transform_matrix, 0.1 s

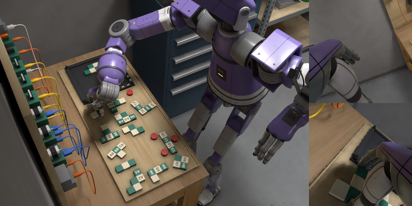R 466 -302 57, 0 -1 -100, -12 -99 1, 79, tips 15 0 125, 24 94 126, 6 94 125, -10 43 56. L 302 385 433, 0 0 -100, -100 0 0, 96, tips 15 12 123, 21 -106 124, 4 -106 125, -13 -107 122. Base. Camera 914 570 1260, -42 -47 -77, -76 65 2
right matrix: 0.993 -0.119 0.003 0.466 -0.119 -0.993 -0.011 -0.302 0.004 0.010 -1.000 0.057; gripper: 0.079; thumb: 0.015 0.000 0.125; index: 0.024 0.094 0.126; middle: 0.006 0.094 0.125; ring: -0.010 0.043 0.056
left matrix: 0.000 -1.000 -0.002 0.302 -1.000 0.000 -0.002 0.385 0.002 0.002 -1.000 0.433; gripper: 0.096; thumb: 0.015 0.012 0.123; index: 0.021 -0.106 0.124; middle: 0.004 -0.106 0.125; ring: -0.013 -0.107 0.122
base: 0.000 0.000 0.000

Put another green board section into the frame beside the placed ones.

right matrix: 0.993 0.119 0.005 0.440 0.119 -0.993 -0.011 -0.329 0.004 0.011 -1.000 0.063; gripper: 0.064; thumb: 0.015 0.014 0.126; index: 0.023 0.088 0.127; middle: 0.006 0.088 0.125; ring: -0.010 0.042 0.056
left matrix: 0.000 -1.000 -0.002 0.302 -1.000 0.000 -0.001 0.385 0.001 0.002 -1.000 0.433
